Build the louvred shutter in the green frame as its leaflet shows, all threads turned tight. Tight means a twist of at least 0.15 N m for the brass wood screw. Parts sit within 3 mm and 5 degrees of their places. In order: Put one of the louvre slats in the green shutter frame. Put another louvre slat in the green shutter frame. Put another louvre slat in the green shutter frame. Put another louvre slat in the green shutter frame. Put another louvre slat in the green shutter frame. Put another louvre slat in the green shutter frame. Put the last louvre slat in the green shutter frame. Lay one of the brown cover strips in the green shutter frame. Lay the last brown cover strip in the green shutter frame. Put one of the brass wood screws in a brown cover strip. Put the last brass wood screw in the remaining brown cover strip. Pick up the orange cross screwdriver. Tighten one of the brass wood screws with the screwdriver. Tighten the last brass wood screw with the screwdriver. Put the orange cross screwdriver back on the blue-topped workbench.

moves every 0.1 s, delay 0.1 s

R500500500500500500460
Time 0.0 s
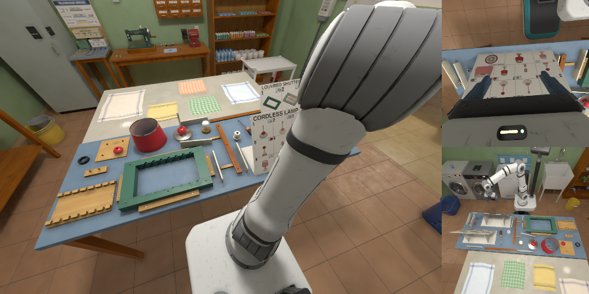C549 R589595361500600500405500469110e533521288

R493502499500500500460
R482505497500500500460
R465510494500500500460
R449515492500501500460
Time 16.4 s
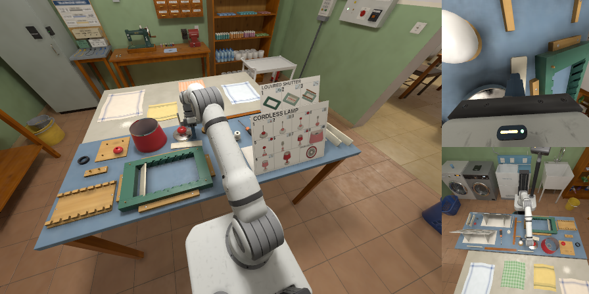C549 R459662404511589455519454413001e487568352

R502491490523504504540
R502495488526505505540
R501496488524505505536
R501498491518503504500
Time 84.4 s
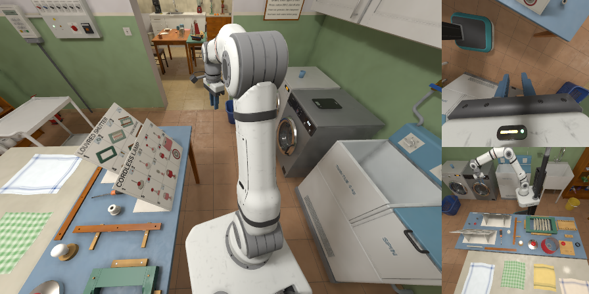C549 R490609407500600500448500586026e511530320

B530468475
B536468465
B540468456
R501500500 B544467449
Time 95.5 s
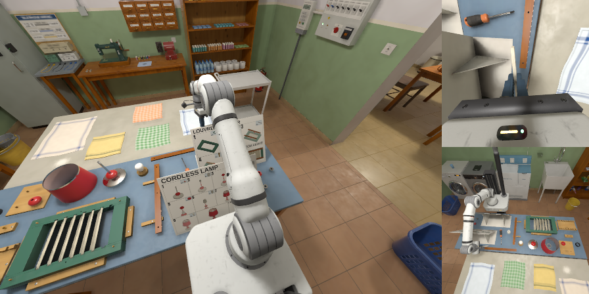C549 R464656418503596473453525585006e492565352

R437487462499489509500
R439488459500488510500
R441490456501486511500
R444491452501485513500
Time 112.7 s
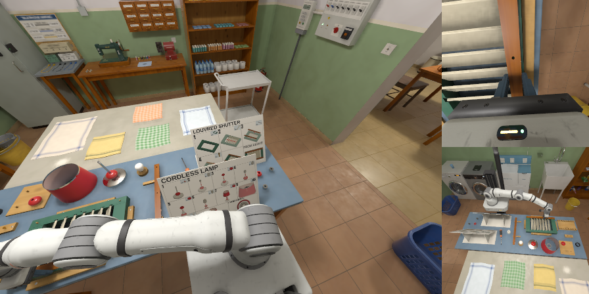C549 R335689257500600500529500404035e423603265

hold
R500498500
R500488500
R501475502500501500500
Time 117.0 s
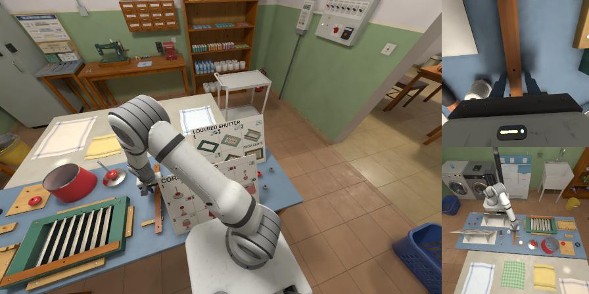C549 R412695338501600500404501471040e454557313

hold
hold
hold
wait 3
R500488500
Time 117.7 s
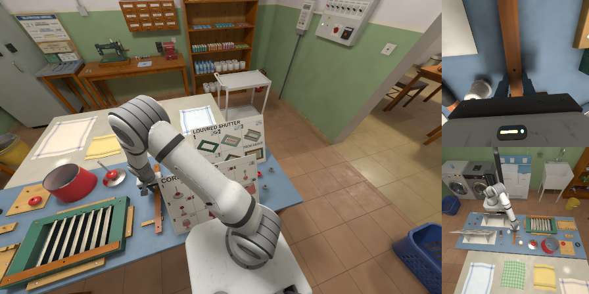C549 R412695338501600500404501471027e454557313

R500474500
R500455500
R501442500
R500432500
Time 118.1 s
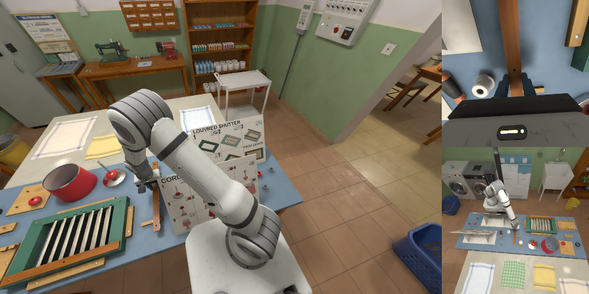C549 R411683338500600500404500471027e461548308

R501428500
R501427500
R501427500
R503427501
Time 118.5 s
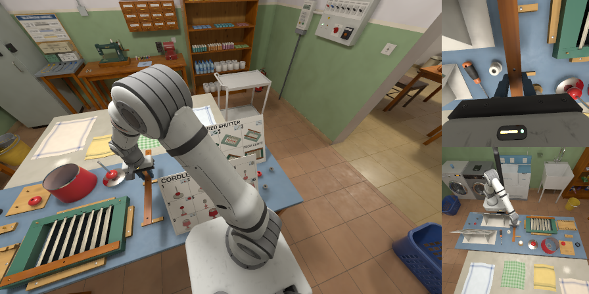C549 R412654338500600500404500470027e476535300

R505427501
R508428503
R511429504
R518431505500499500500
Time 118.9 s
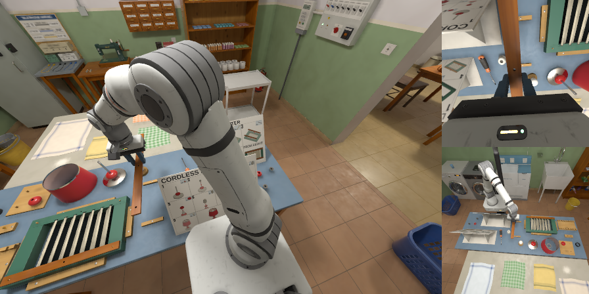C549 R414625339500600500404500470027e488527294

R526434507500498500500
R539444512500498500500
R551458516500497499500
R561478519500497499500
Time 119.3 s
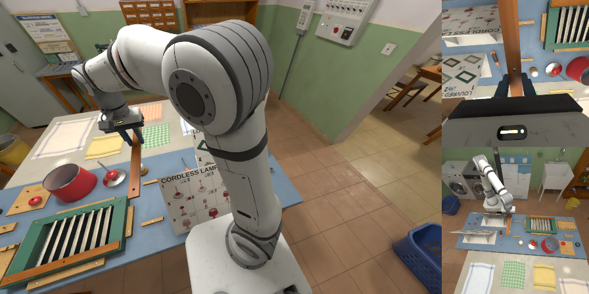C549 R426600343500600500405500468027e503522288

R567494519500496499500
R570504520500496499500
R570508521500496499500
R570510521500496499500
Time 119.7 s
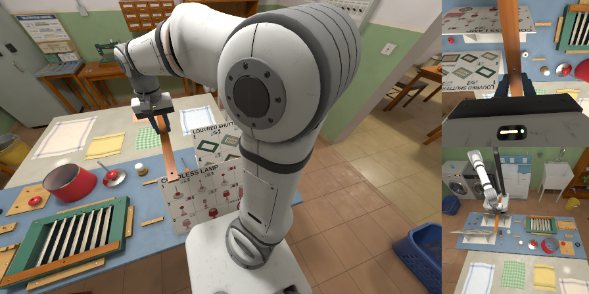C549 R453597350500600500407500463027e516520281

R570512520500496499500
R570513519500496499500
R570514519500497499500
R570513518500497499500
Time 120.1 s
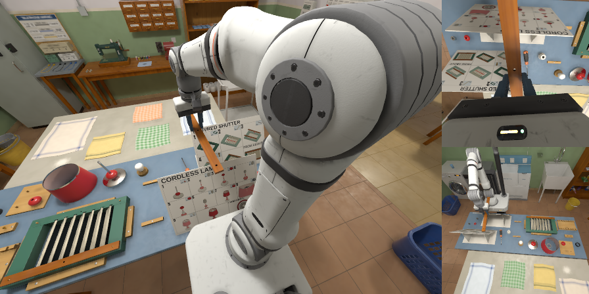C549 R481601358500600500409499458027e521519276

R571512516500496499500
R572510515501496499500
R573509513500497499500
R573507513500497499500
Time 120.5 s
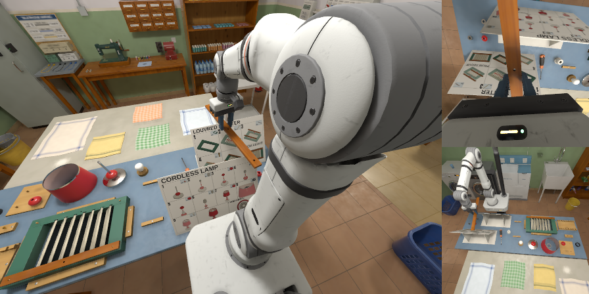C549 R510605364499600500412499453027e522519276

R572507512500497499500
R569506511501497499500
R563505509500497498500
R549504507
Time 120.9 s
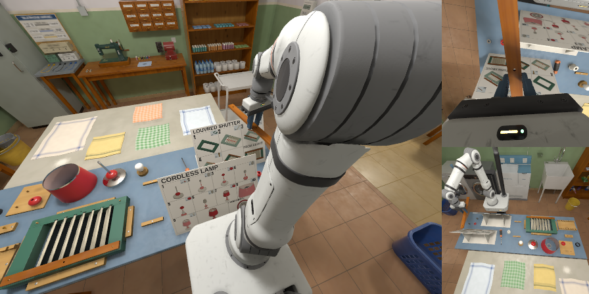C549 R538607368499600500414499450027e524519282

R533503505500499499500
R516502502
R506501500
hold
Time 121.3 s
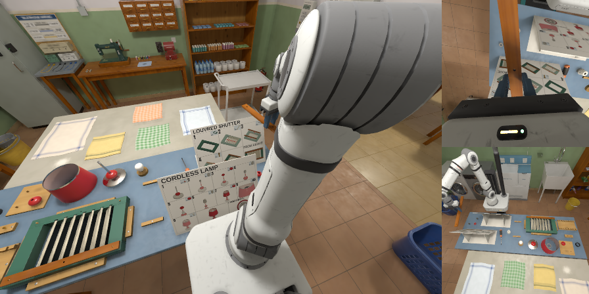C549 R549608370500600500414500448027e525520284

R500501501
hold
hold
hold
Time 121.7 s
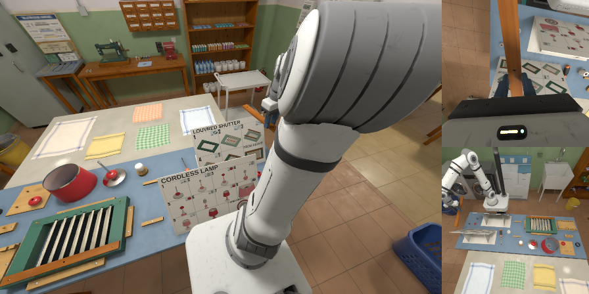C549 R550608370500600500414500448027e525520285

B499500503
B498500509
B496500518
B493500529
B491500539
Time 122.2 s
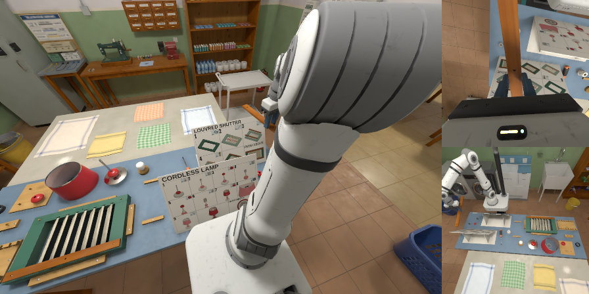C549 R550609370500600500414500448027e525520284

R499499499500499500500 B489500548
B488500557
B486500566
R500500500 B485500573
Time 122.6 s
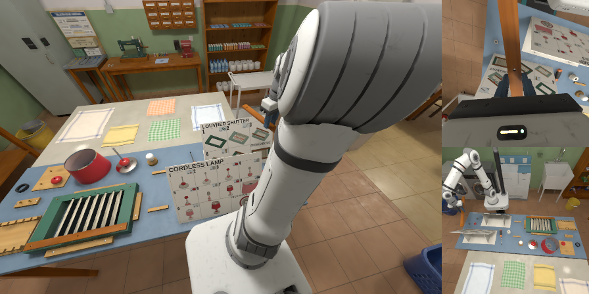C549 R549608370500600500415500448027e525520284

B483500582
B482500593
B480500603
B479499611
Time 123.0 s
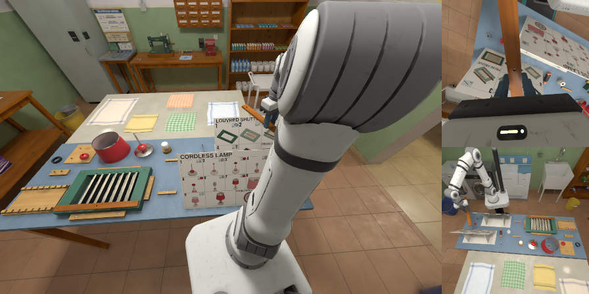C549 R549608370500600500415500448027e525520285

R499500500 B478499617
B478499623
R499499500 B477499628
R498500501 B475497633
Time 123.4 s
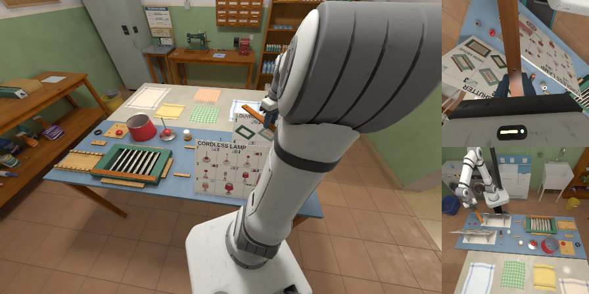C549 R549608370500600500415500448027e525520284

B474497638
B476500637
B476499638
B473494636
